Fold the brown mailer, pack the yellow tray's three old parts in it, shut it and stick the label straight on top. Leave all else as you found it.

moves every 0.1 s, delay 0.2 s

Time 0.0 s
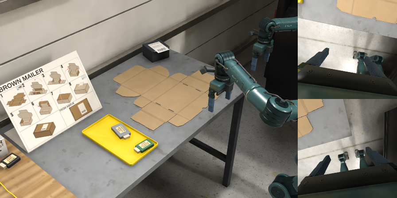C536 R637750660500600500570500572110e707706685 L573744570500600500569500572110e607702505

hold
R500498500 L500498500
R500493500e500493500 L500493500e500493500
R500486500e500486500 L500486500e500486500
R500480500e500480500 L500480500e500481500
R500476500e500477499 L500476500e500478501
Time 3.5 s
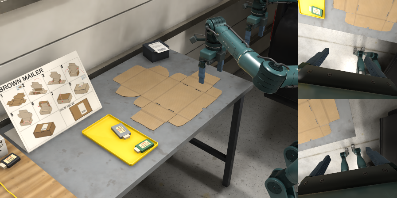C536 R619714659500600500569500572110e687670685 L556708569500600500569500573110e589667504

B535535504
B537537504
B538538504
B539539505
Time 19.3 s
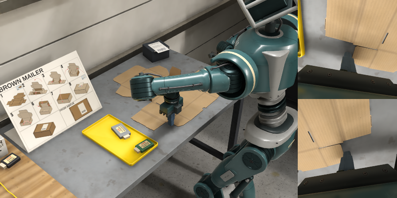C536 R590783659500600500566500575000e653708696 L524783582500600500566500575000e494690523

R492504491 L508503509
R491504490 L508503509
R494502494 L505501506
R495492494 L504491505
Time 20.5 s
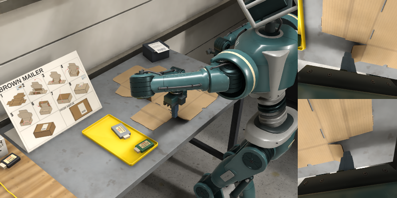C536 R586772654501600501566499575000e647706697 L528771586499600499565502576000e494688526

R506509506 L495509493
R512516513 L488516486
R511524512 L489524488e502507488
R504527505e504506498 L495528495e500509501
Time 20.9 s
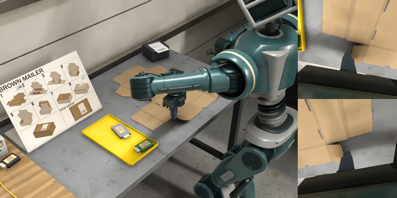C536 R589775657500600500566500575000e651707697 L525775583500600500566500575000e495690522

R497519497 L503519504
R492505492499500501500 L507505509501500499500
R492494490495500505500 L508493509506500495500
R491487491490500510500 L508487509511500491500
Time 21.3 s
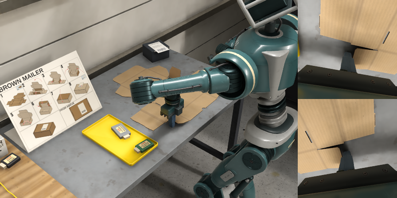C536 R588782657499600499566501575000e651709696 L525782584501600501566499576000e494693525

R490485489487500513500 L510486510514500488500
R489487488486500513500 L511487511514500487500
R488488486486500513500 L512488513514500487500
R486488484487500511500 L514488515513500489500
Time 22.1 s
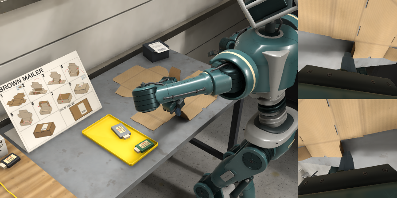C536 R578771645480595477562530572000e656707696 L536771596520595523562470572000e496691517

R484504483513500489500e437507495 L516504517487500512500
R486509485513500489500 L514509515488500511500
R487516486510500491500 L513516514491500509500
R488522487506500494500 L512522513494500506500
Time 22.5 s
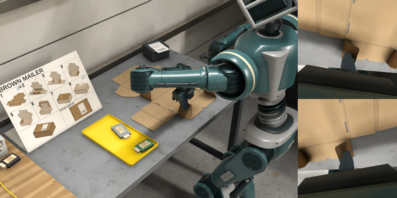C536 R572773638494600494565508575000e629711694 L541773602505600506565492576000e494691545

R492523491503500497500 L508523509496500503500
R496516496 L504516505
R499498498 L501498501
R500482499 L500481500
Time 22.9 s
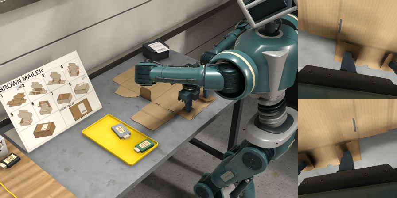C536 R569781634500600501565500576000e620716689 L545781606499600499565501576000e497696557

R500464502 L498464500e495476492
R500456507 L493456499e495470489
R498467523 L478467500
R495484539 L461484500
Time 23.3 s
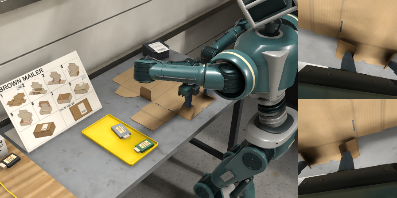C536 R569768635499600500565500576000e620710691 L544768606500600500565500576000e496688554

R495496549 L451496499
R499501550 L450501496
R507505549e532492508 L452506488
R516509548e536491507 L455509479
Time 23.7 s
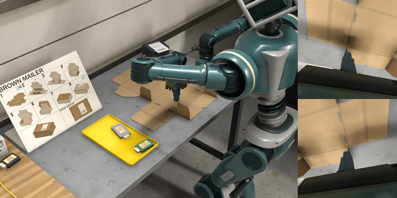C536 R567764654500600500565500576000e630705696 L525764605500600500565500576000e494685542

R521511546 L456511474
R522511545 L457511473e502501464
R522511544 L458511473e503502468
R522512545 L458512474e504502472
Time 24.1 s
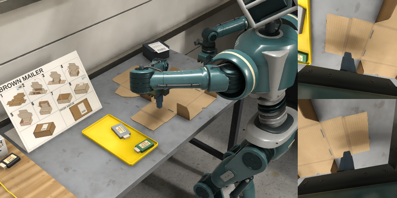C536 R574768674500600500565500576000e646702698 L506768595500600500565500576000e494686526

R521516543 L460516476e503503478
R518521538 L464521478500500500500
R511523524 L476523487
R503522511 L490522495
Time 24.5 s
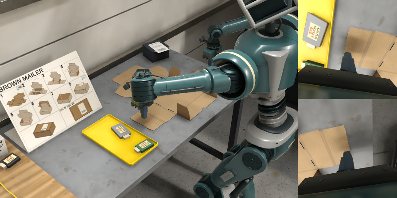C536 R583775692500600499565501576000e656701698 L489775584500600500565500576000e496688517

R500520503 L497520500
R499516500 L500517502
R496509495 L505509505
R491503491 L508503509
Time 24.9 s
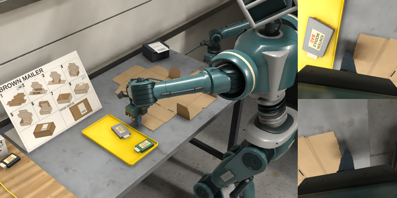C536 R584783695500600500565500576000e656704697 L487783583500600500565500576000e495691518

R491503490 L509503510
R494502494 L506501507
R496492495 L504492505
R495481494 L505481505
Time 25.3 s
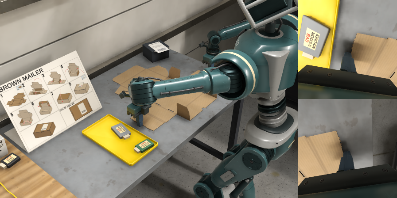C536 R582783694501600501565499576000e654705697 L488783585499600499565501576000e495691520

R492474492 L508473508e500488497
R490474488 L511473511e499487501
R487476485 L513476514
R486480484 L514480515
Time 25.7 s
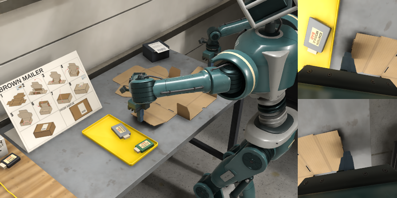C536 R581774692501600501566499575000e654702698 L490774586499600499565501576000e495687519

R489489487 L511488512
hold
R496501496
hold
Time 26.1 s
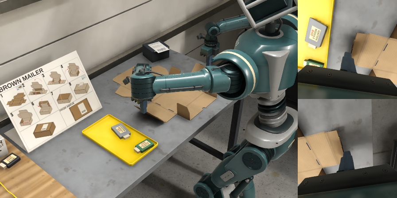C536 R578768688501600501566499575000e651701698 L493768590499600499565501576000e495685521

hold
R507512508 L493512491
R516523519499499501500e516501498 L484523481
R515534518e511504498 L485534483
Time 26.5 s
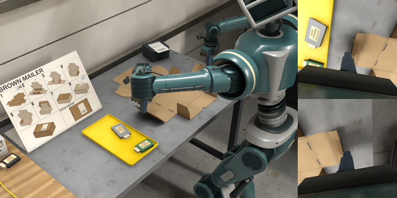C536 R579769690500600500565500576000e653701698 L492769588500600500565501576000e495686520

R508535509 L492536491
R500522499 L501522501
R493504492500500501500 L507503508501499500500
R491490489495500505500 L510490511506499495500
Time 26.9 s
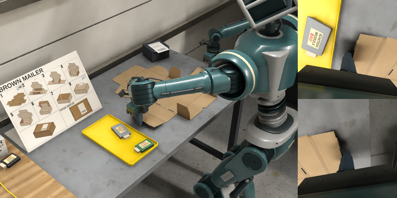C536 R582782694500600500565500576000e655704697 L488782584500600500565500576000e495691519

R491485489489500510500 L510485511512500490500e503497486
R489485487486499513500 L511484512515501487500e504497483
R488487486485499513500 L512486513515500487500
R486488483485500513500 L514488515514500488500
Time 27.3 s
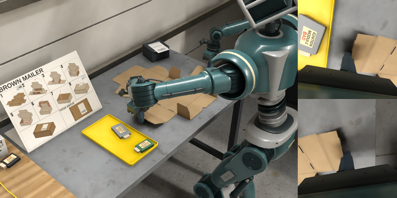C536 R579777691489599488564517575000e659702697 L491777588511598513564483575000e496690514

R483487481487500511500 L517488518512501489500
R481485480495500505500 L519485520506500495500
R478483478502500499500 L522483521499500501500
R478481477506500495500 L522481522494500505500
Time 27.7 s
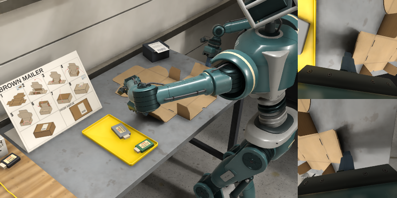C536 R573771684476593472560537571000e660703697 L497771594524593528560463571000e497691511

R478480475507500494500 L523480524492500506500
R480481477508500492500 L521480523491500507500
R480481477509500492500 L521481523491500508500e495482540
R478484476509500492500 L522484524491501508500e497483544
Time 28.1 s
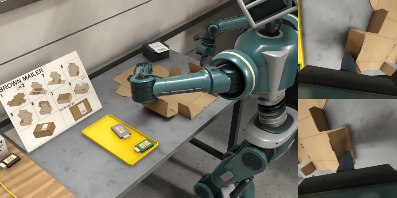C536 R565763674485597482563523574000e647701698 L506762604515597517563477574000e494686523

R478489475508500493500 L522489525492501507500e500487546
R482494480506500495500 L518495521494500506500e502491538
R489498488504500497500 L512498513496500504500
R501500502502500498500e496495500 L499499498
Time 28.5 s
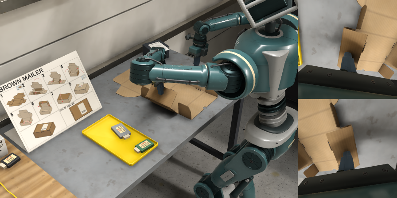C536 R556758664495600494565508576000e629699697 L514757614505600506565493576000e494680541

R513499515 L486500484
R525497528 L475498471500500500500
R531495534501500499500 L469494465499500501500
R530483532503500498500 L471482468497500502500
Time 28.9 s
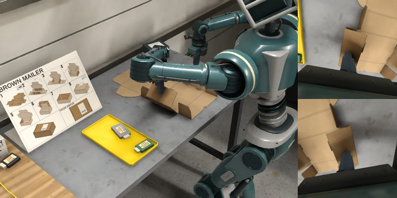C536 R561757670497600496565505576000e634697698 L510757608503600504565495576000e494680536

R525471523503500497500 L479472476496500503500
R526478498502500498500 L498478500e501487502
R528494473 L516492523e499491527
R530503461 L526503535e499497540
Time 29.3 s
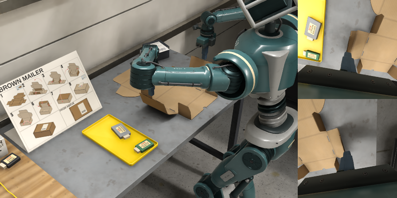C536 R574748676499600500565501576000e646693700 L503748601500600501565499576000e495676527

R530504458 L527509535500500500540e501501542
R527507457500497499500 L526514533500500500540e503504542
R523512457500493499500 L524519532500500500540
R515518459500489499500 L523523530500500500540
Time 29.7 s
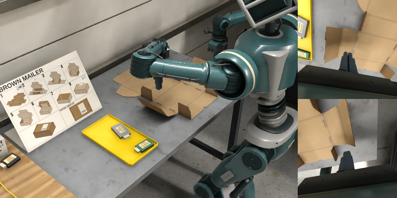C536 R585750661499600501563500577000e651694699 L513751614500600500565500576011e495676544

R509522462499485500500e480511499 L522524529501500500540
R505526464499483500500e476515498 L521527528501500500540
R502528466500483500500 L519531525500500500540
R496533471500486500500 L516535519500500500537
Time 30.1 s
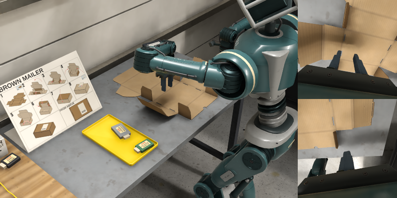C536 R591759644500600500546500589000e643699699 L522762627500600500565500576047e498682561

R491537477499490500500 L511537514
R490533487499494500500 L507532508e507515513
R492524495500498500500 L504523505
R495512499 L502516503
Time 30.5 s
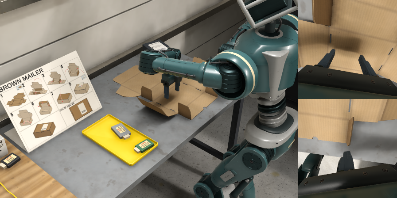C536 R588774634500600500532500595000e633710695 L527777633500600499565500576083e502691570

R498504499 L500514500
L500512500
L500511500
L500510500
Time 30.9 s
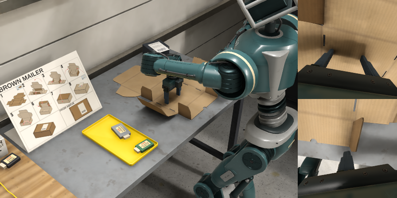C536 R587777634500600500532500595000e631712694 L528782634500600500565500576084e503694572

hold
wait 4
R499500502
hold
hold
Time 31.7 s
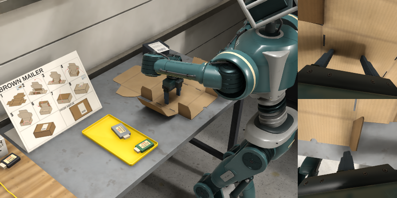C536 R587777634500600500532500595000e632712694 L528782634500600500565500576084e503694572

R499500501
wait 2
R497500508500499500500
R495500514500498500500
R494496512500495500500
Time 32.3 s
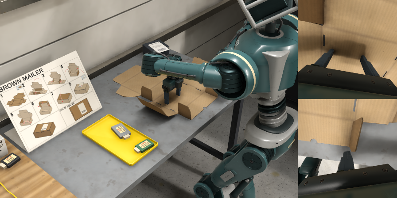C536 R586777636500600500531500595000e632711695 L528782634500600500565500576084e503694572

R494492507500492500500
R492488507500488500500
R489485509500485500500
R487484511500483501500e497483504 L500511499
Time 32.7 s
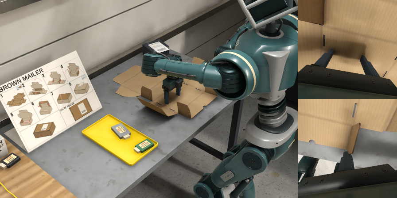C536 R585774638500600500520500598000e633708696 L528782634500600500564500576084e503694572

R486485511500483501500e496483503
R485488512501483501500
R483490513501483501500
R482492515501483501500
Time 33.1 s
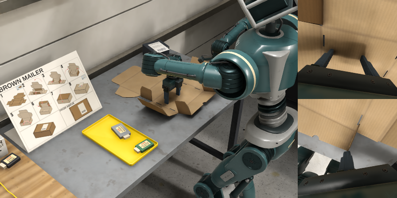C536 R580767642501600499495501600000e631701697 L527782635499600500564500577084e503694572

R482494516501483501500
R481498517501483501500
R481501516501483501500
R482504517501483501500
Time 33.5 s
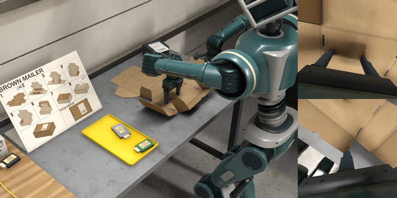C536 R574763647500600500470500595000e630698697 L527782635499600500564500577084e503694572

R483508517501484500500
R487510514501487499500
R492509510500490499500
R494495505500488499500
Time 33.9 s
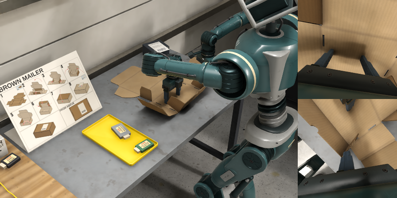C536 R567762653499600500447499585000e628696697 L527782635499600500564500577084e503694572

R491481501501486499500
R477484496501486500500e477488495
R466500494500488500540 L500508498500501499460
R463513492500491499540 L492494502500501499460
